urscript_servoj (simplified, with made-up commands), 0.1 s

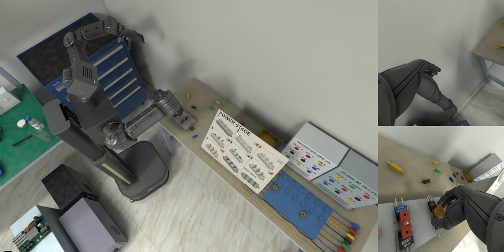R joints 119 14 -133 123 71 -75 146, 446 -94 68, 0 0 -100, 80 -60 0, 34, tips 12 16 104, 18 62 106, 4 63 105, -11 63 102, -23 64 92. L joints 147 78 -117 119 90 -81 40, 448 331 312, 0 0 -100, -100 0 0, 81, tips 13 10 103, 18 -89 104, 3 -90 105, -11 -90 102, -24 -88 86. Torso joints 675. Base. Camera 174 -779 1211, 21 42 -88, 83 -56 -7
right: servoj([2.0742, 0.2397, -2.3290, 2.1408, 1.2384, -1.3036, 2.5421])
right: rq_move(148)
right: set_thumb([0.012, 0.016, 0.104])
right: set_index([0.018, 0.062, 0.106])
right: set_middle([0.004, 0.063, 0.105])
right: set_ring([-0.011, 0.063, 0.102])
right: set_little([-0.023, 0.064, 0.092])
left: servoj([2.5636, 1.3597, -2.0496, 2.0728, 1.5673, -1.4144, 0.6964])
left: rq_move(0)
left: set_thumb([0.013, 0.010, 0.103])
left: set_index([0.018, -0.089, 0.104])
left: set_middle([0.003, -0.090, 0.105])
left: set_ring([-0.011, -0.090, 0.102])
left: set_little([-0.024, -0.088, 0.086])
set_torso([0.675])
set_base([0.000, 0.000, 0.0000])

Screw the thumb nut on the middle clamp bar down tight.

right: servoj([2.0772, 0.2449, -2.3338, 2.1504, 1.2187, -1.2924, 2.5259])
right: set_little([-0.023, 0.065, 0.092])
set_base([0.000, 0.000, -0.0001])
